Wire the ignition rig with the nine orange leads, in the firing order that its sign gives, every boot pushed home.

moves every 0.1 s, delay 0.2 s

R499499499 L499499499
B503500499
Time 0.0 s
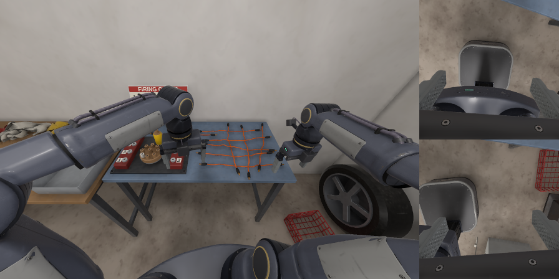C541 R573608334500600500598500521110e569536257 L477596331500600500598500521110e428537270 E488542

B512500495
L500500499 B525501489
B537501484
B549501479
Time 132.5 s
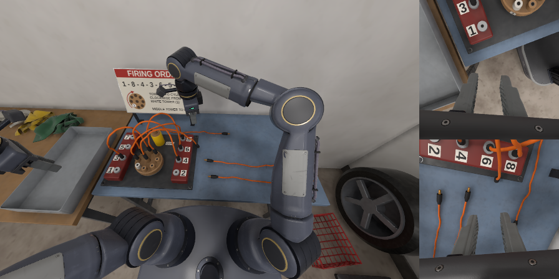C552 R483605360505600506473496596028e546552313 L377599303510598518588500452028e409547223 E503553

hold
hold
hold
hold
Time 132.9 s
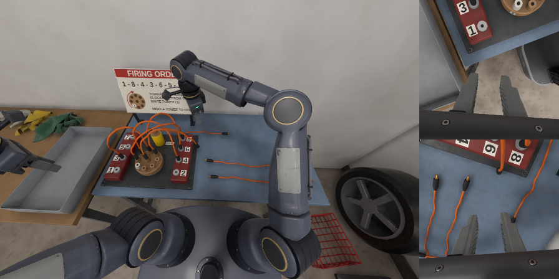C552 R485608363510599503466501594028e544556317 L377599303510598518588500452028e409547223 E503553

hold
hold
R501498499
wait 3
R501506501499500503500
R502514504498499505500
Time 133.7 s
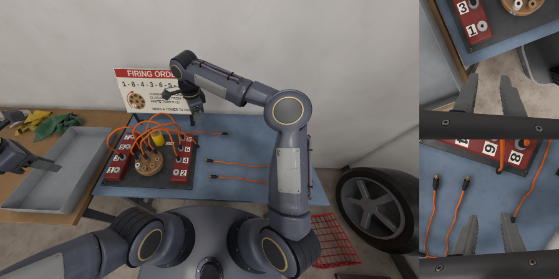C552 R485607363510599503466500594028e544556316 L377599303510598518588500452028e409547223 E503553

R505527509496498509500
R506537512495498513500e527519515
R507548515494498517500e533528520
R506555516493497519500
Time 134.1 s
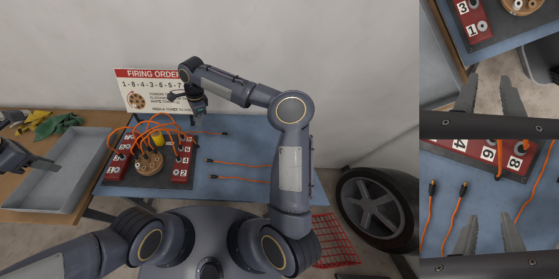C552 R486615366501600499465501593028e548558319 L377599303510598518588500452028e409547224 E503553

R505558513492497520500
R502556509492497519500
R499551504494497517500
R497542500496498513500
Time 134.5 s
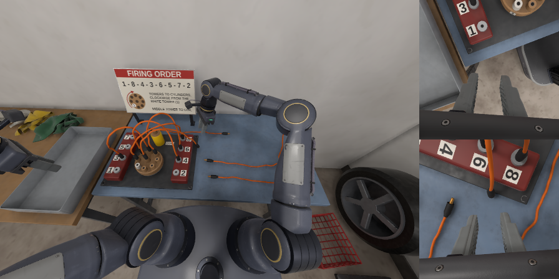C552 R488638372475596488461501592028e561571327 L377599303510598518588500452028e409547223 E503553

R497530497497499508500
R498518497498499504500
R499507498
hold
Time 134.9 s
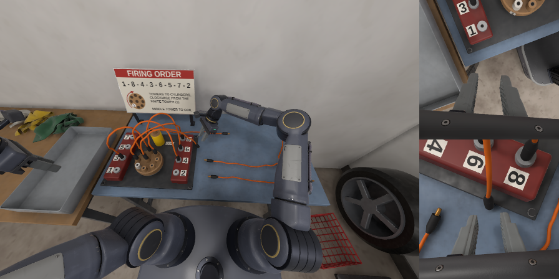C552 R487654372461590482458500591028e567585331 L377599303510598518588500452028e408547223 E503553

hold
R497507498
R494517496501501499500
R490525494502501498500
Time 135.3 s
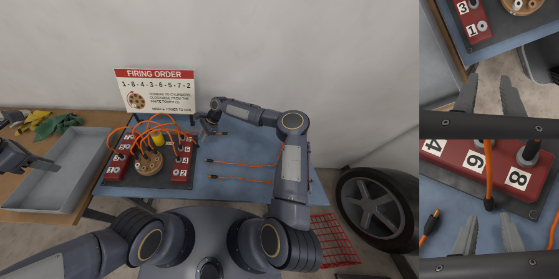C552 R486655372460590481458500591028e568587332 L377599303510598518588500452028e409547223 E503553

R488526493502500498500e490513506
R489521493
R492512496
R497504498
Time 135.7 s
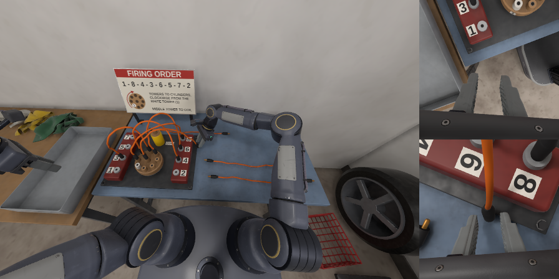C552 R482666370462591483458499591028e565590334 L377599303510598518588500452028e409547223 E503553

hold
R501499499
hold
R501499499500500500472
hold
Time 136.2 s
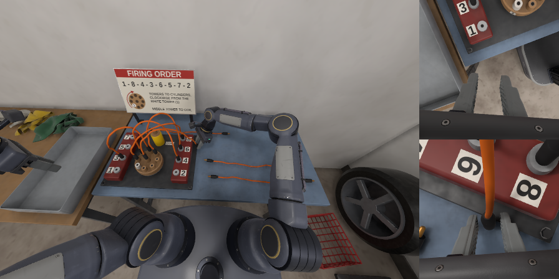C552 R480668369462591483458499591028e563592334 L377599303510598518588500452028e409547223 E503553

hold
hold
hold
hold
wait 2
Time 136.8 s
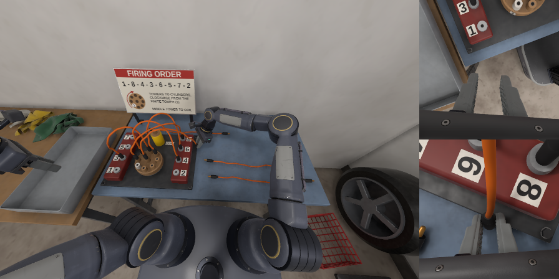C552 R480668369462591483458499591017e563592334 L377599303510598518588500452028e409547223 E503553

R500494499
R500486499
R500474499500501501500
R500462500499502503500
R499449499498503504500
R499440500498503505500
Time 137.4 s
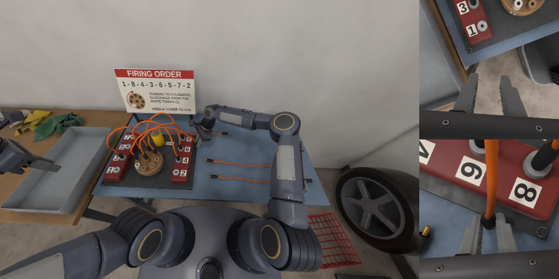C552 R480662369462591484459499591017e564589334 L377599303510598518588500452028e409547223 E503553

R498434500498504506500
R498434499498504506500
R497433500498504507500e503482491
R496436501498504507500e499486494
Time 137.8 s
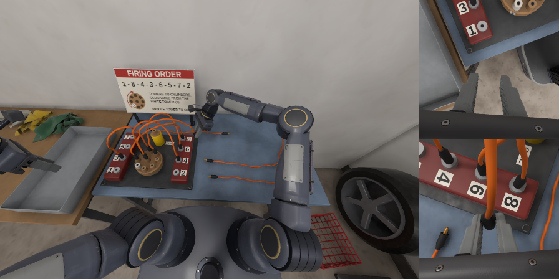C552 R479639369455588483463499593017e566579330 L377599303510598518588500452028e409547223 E503553

R489444505498504507500
R479454509498504507500
R466472516498504507500
R458489521498505507500
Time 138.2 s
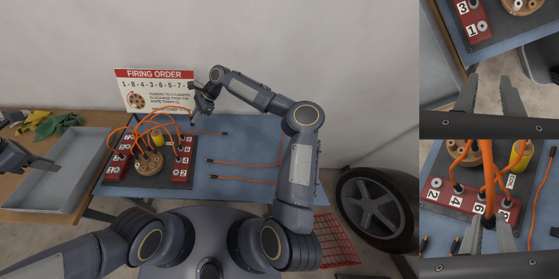C552 R477613371446583484469498595017e565573327 L377599303510598518588500452028e408547223 E503553

R456509522499505507500
R459524520499505507500
R469538516499504506500
R477545511500503505500
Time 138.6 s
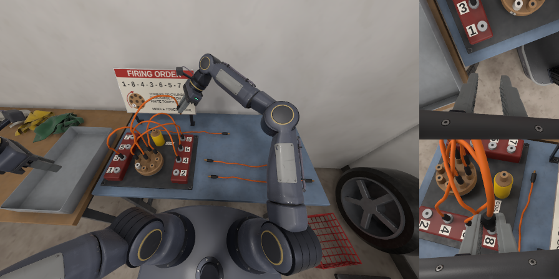C552 R461608378438577485475499597017e550576330 L377599303510598518588500452028e409547223 E503553

R482544505
R482539500500501502500
R475528495500501501500
R468518492
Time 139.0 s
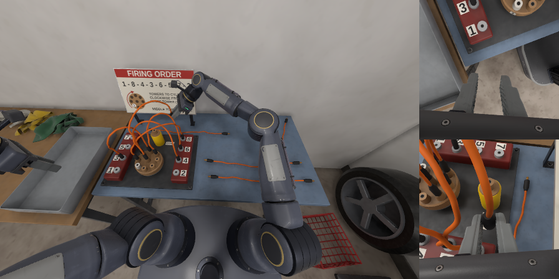C552 R450625384432572487479498598017e543587334 L377599303509598518588500452028e409547223 E503553

R461509490
R460503491
R464500491
R472500492
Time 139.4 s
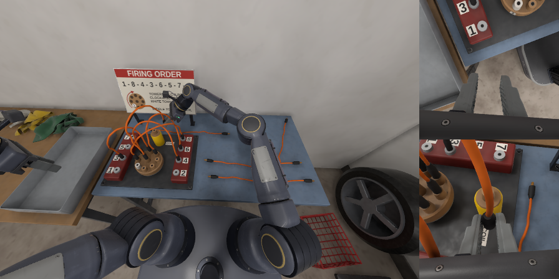C552 R437634381431572487480498598017e533593334 L377599303510598518588500452028e409547223 E503553

R482499495
R490499497
R496499498
hold
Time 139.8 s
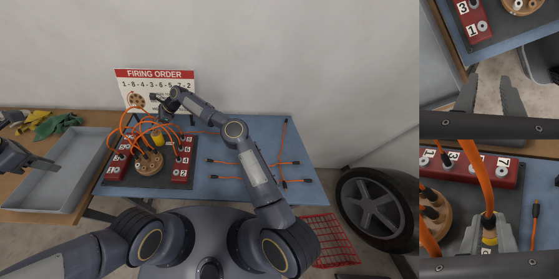C552 R424634379432572487480498598017e520595331 L377599303510598518588500452028e409547223 E503553

hold
hold
R500502499
R499504498
R499506498
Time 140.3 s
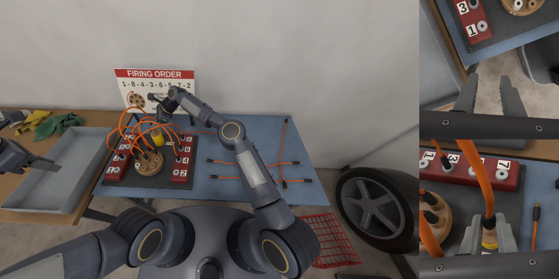C552 R423634379431572487480498598017e519595330 L377599303510598518588500452028e409547223 E503553

R500507498500500499500
R501509499
R501510499
R501508499
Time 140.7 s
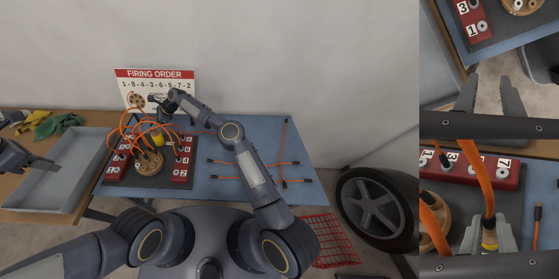C552 R423637378432572487480498598017e518597330 L377599303510598518588500452028e409547223 E503553

hold
hold
R501503499501500499500
R501504499
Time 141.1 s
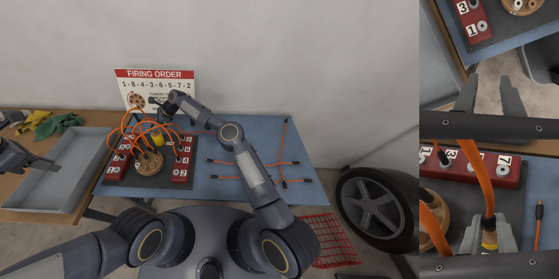C552 R422639379432572487480499598017e518598331 L377599303510598518588500452028e409547223 E503553

R501509499
R500514499501500498500
R500517499501500497500
R500519499
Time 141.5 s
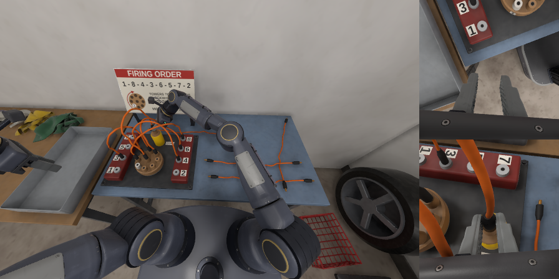C552 R422639379432572487480498598017e518598331 L377599303510598518588500452028e409547224 E503553

R500520499500500497500
R500514499
R501508499500500498500
R501502499500500500500
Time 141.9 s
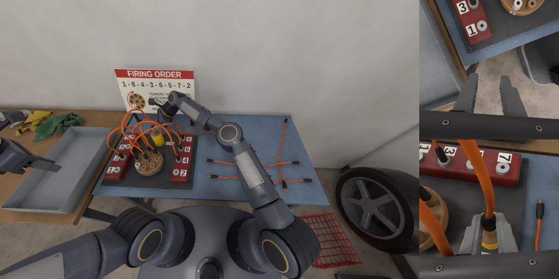C552 R422641379432572487480498598017e517599331 L377599303510598518588500452028e408547224 E503553

R501498499500500501500
R501496499
hold
hold
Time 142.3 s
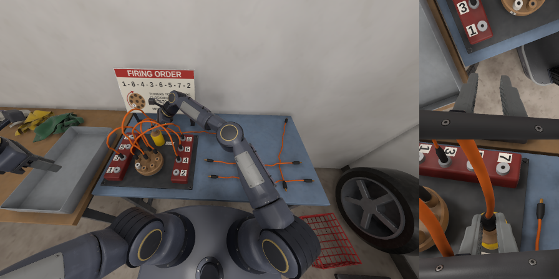C552 R423640379432572487480499598017e518598331 L377599303510598518588500452028e409547223 E503553

R501497499501500501511
R501498499
hold
R501499499
hold
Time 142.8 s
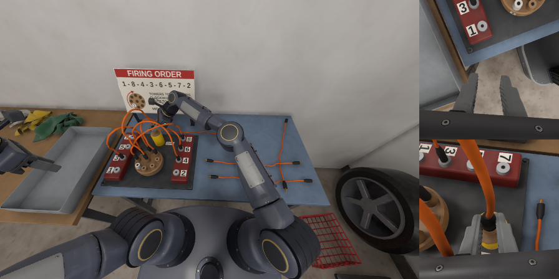C552 R423640378432572487479498598017e518598330 L377599303510598518588500452028e409547223 E503553

R501501499500500500500
hold
hold
hold
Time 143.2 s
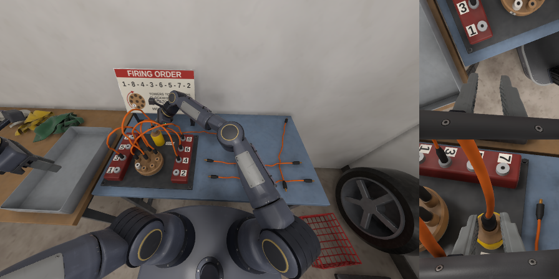C552 R423640379432572487479498598028e518598331 L377599303510598518588500452028e409547223 E503553

R504495499e505501502
R509490500
R515482502
R520476503
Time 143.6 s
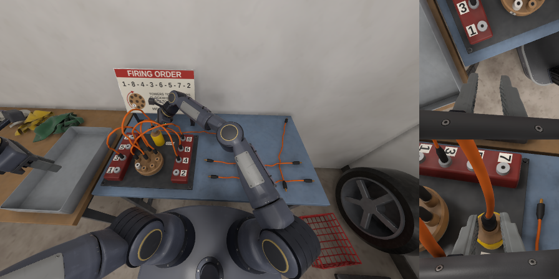C552 R423640378432572487479499598028e519598331 L377599303510598518588500452028e409547223 E503553

R525469504
R528466504
R530464505
R531463505
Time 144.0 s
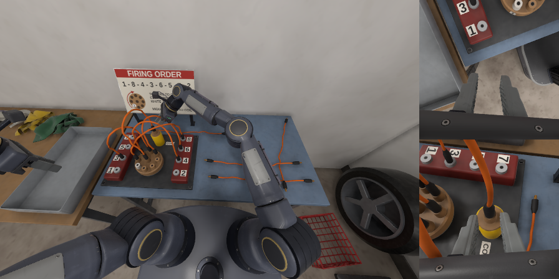C552 R430631380432572487480498598028e526593332 L377599303510598518588500452028e409547223 E503553

R530464504499501500500
R532466505498503500500
R533476506493507499500
R536485508488514498500
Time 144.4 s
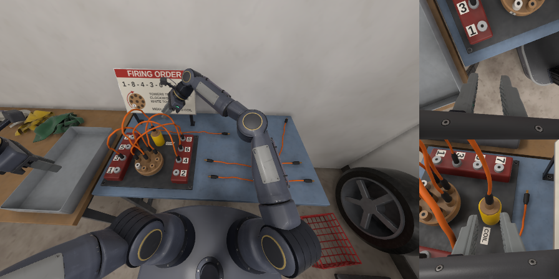C552 R443616382432572487480499598028e535585332 L377599303510598518588500452028e409547223 E503553

R539498509481523497500
R542508509476530496500
R544516509471535496500e541499499
R543520507469536496500
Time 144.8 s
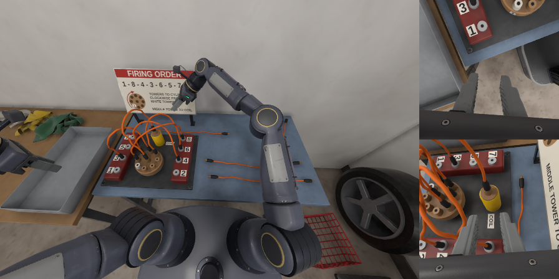C552 R457610386431572489500515599028e545580332 L377599303510598518588500452028e409547223 E503553

R542523501468537497500
R541524495468538497500
R538525487468538498500
R536527481468538499500
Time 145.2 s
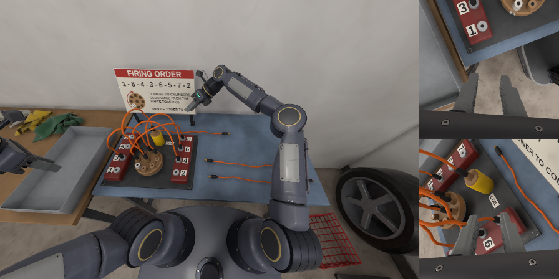C552 R474618389431572493547552571028e562578330 L377599303510598518588500452028e409547223 E503553

R535528478468537499500
R535528477467537500500
R533528476468537501500
R532527474468537501500
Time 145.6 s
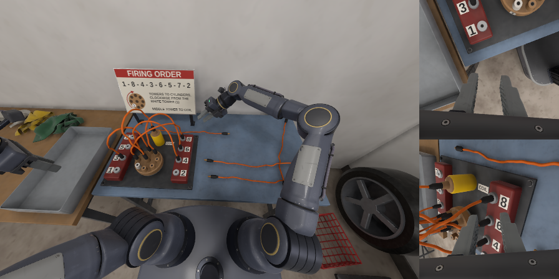C552 R489629382430571499571570508028e578572322 L377599303510598518588500452028e408547223 E503553

R528526470467538501500
R521524466467537502500
R514523461467537503500e511487482
R510522459468536504500
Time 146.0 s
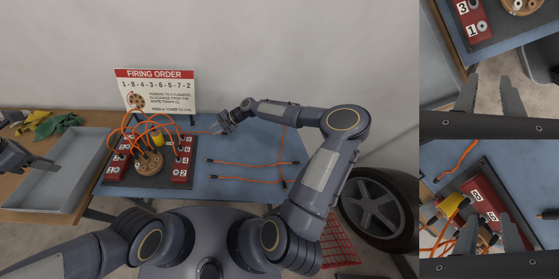C552 R502641372429571504555559441028e587566313 L377599303510598518588500452028e408547223 E503553

R507523458470535504500
R505524462473531504500
R504524470479523503500
R503523478484517502500
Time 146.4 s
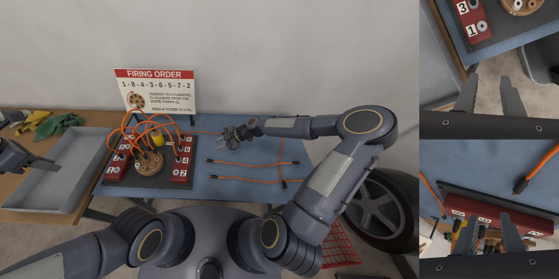C552 R506651356429570509510523403028e591561306 L377599303510598518588500452028e408547224 E503553

R502518488492509501500
R501514495497503501500
R500507498
R500502499500500500500
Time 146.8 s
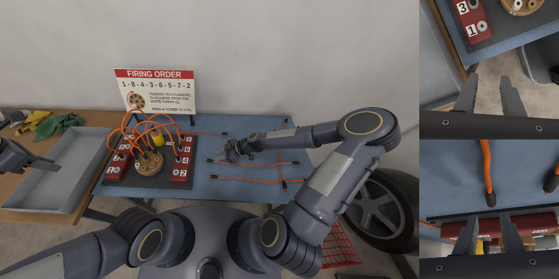C552 R507660346429570512484500401028e593563307 L377599303510598518588500452028e408547224 E503553

hold
hold
R493505501501499502500
R485511501501498504500
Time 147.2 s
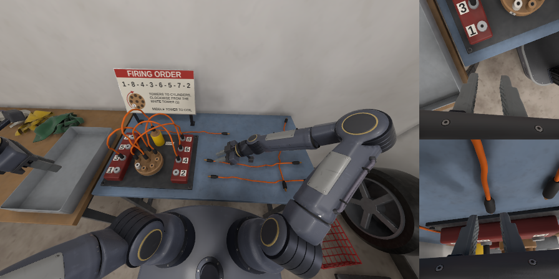C552 R507662346429569511483499401028e594565308 L377599303510598518588500452028e408547224 E503553

R480517502501498505500
R478519502501498505500
R484517501501499503500
R491511500
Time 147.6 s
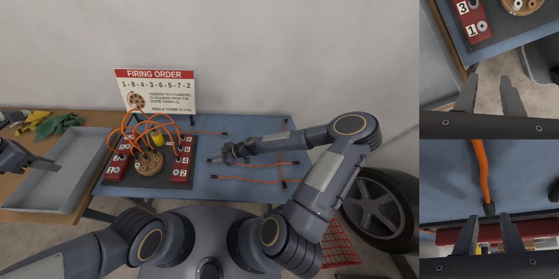C552 R502666347426566511486500401028e594572313 L377599303510598518588500452028e408547224 E503553

R497505499
hold
hold
hold
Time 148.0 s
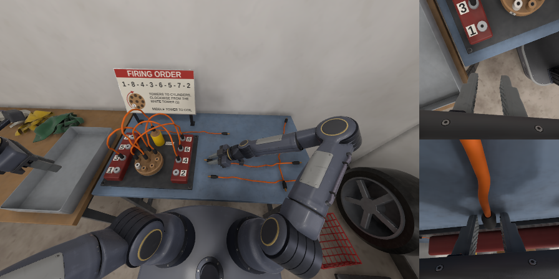C552 R497671347424564510486500401028e594580318 L377599303510598518588500452028e408547224 E503553

R500499499500500500472
hold
hold
hold
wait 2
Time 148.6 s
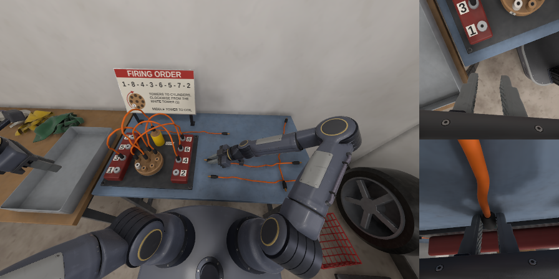C552 R497671347424564510486500401017e594580318 L377599303510598518588500452028e408547224 E503553

hold
hold
R501495499
R501490499500499499500
R503483498500496495500
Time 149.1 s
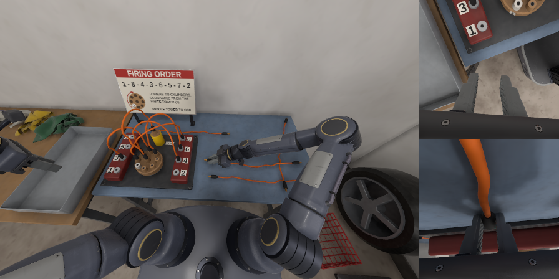C552 R497671347424564510486500401016e594580318 L377599303510598518588500452028e408547224 E503553

R505480498500492490500
R508477497500488484500
R510476497501485479500
R512475496502483476500
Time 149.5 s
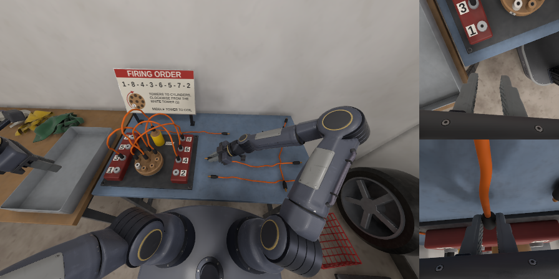C552 R499665347430571505494501400016e587569315 L377599303509598518588500452028e408547224 E503553

R514477497503482474500
R516477498505481473500e458472478
R517477499506481473500
R517477500508481474500
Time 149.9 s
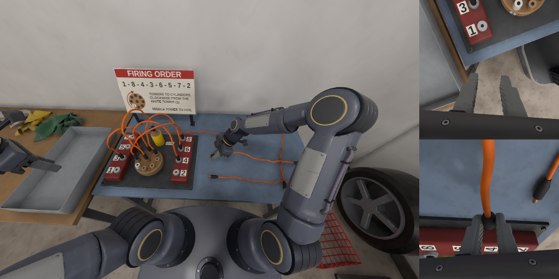C552 R504655346458591493519502402016e566549307 L377599303509598518588500452028e409547224 E503553

R516476501510481475500
R515476502512481476500
R515475503513480476500
R514475503514481478500
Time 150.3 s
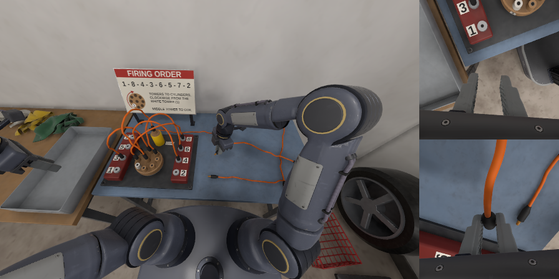C552 R510645346495600499545501411016e553540298 L377599303509598518588500452028e409547224 E503553

R513474503516481479500
R513473504518481480500
R512472505519481481500
R509472503520480483500
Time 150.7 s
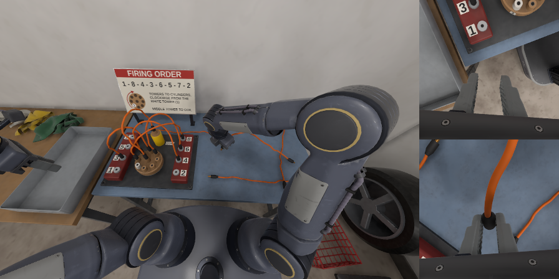C552 R516635348522595522568501427016e546535288 L377599303510598518588500452028e409547224 E503553

R504474500519480486500
R494475491517477489500
R482477482513475492500
R467481471508472496500
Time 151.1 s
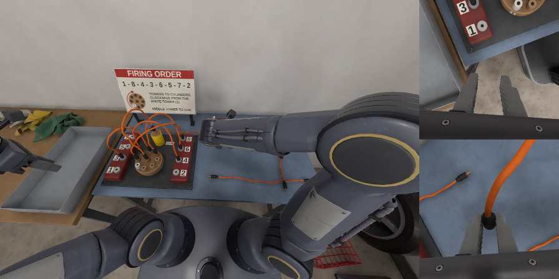C552 R518624349531578554586501449016e546531277 L377599303510598518588500452028e409547224 E503553

R457485464504470498500
R448488462501469499500
R441490463500467500500
R436492470499467500500
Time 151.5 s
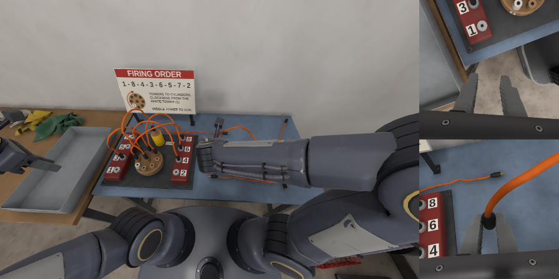C552 R503616337509570571599499488016e553529266 L377599303510598518588500452028e409547224 E503553

R434494476499467500500
R430496480500467500500
R428497482500467501500
R428497483500468501500
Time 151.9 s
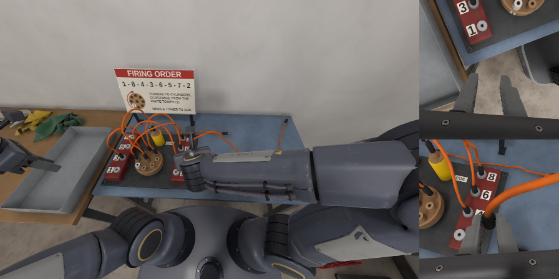C552 R476613325477571567594499534016e553528264 L377598303510598518588500452028e409547224 E503553

R430498484499468501500
R435504488499472501500
R444511495500478501500
R453520503500485501500
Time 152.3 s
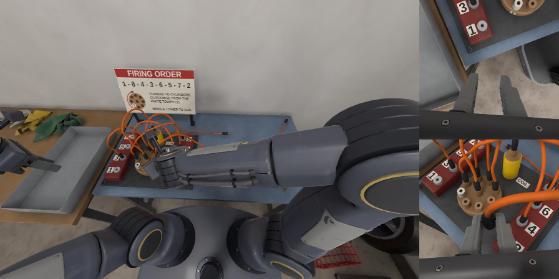C552 R447613318450571550570499572016e543530271 L377599303510598518588500452028e409547224 E503553

R459527511500491500500
R466532517500496500500
R469536520
R471535520
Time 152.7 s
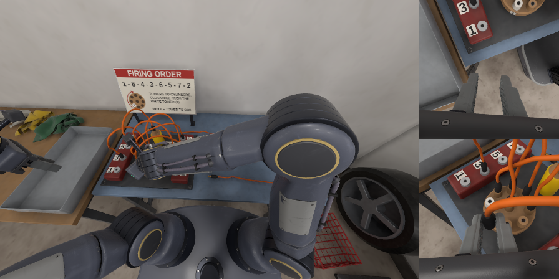C552 R428622319441571539554499584016e528535282 L377599303509598518588500452028e409547224 E503553

R473533520
R478527517
R483523514
R490514510
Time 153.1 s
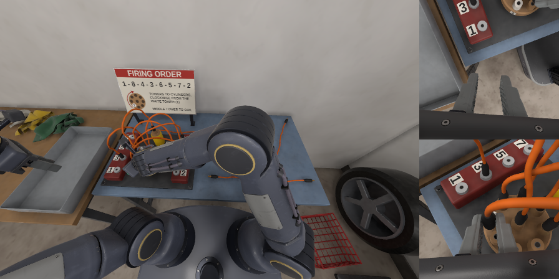C552 R416636327441571538554499584016e512544287 L377599303509598518588500452028e409547224 E503553

R495508505
R498503502
R500501500
hold
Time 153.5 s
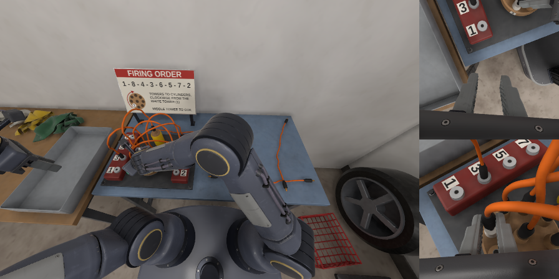C552 R411641330441571539554499584016e504550289 L377599303510598518588500452028e409547224 E503553

hold
hold
R502502500501501501500
R503505500
R503506498e491501489
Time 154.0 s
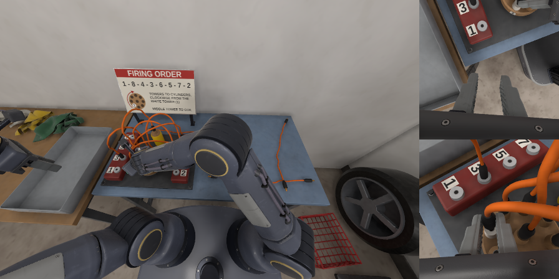C552 R411641330441571539554499584016e504550289 L377599303510598518588500452028e409547224 E503553

R502506499e493502494
R501508500e492504495
R500510499e491506496
R502508500500500499500e494504499
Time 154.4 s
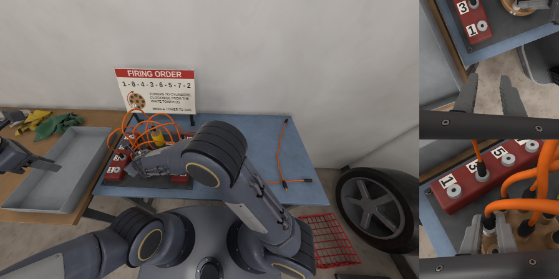C552 R412644331440570540555499584016e500550284 L377599303510598518588500452028e409547224 E503553

hold
hold
R502504500
R502505500
